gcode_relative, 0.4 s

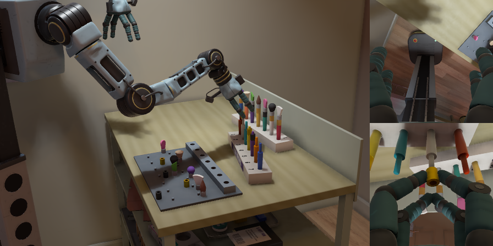R 549 -505 139, 38 -40 -84, 73 69 0, 8, tips 18 -10 129, 19 13 131, -19 5 131, -19 -4 131. L 405 -69 390, 0 0 -100, 0 -100 0, 112, tips 19 66 131, 19 -66 131, -19 -66 131, -19 66 131. Base. Camera -635 -1209 610, 72 60 -35, 62 -78 -5

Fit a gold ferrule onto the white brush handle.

T1 G91 G1 X0.0 Y-0.8 Z-6.0 A0.0 B0.0 C0.0 S0.0
